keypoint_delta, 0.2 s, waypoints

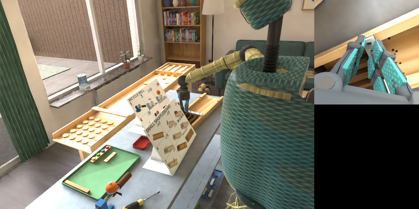R 141 864 1635, 0 100 -1, 98 0 21, 17. Base. Camera 928, -4 44 90, 100 8 0

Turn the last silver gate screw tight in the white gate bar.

R509501507516499471487500526 B500500500
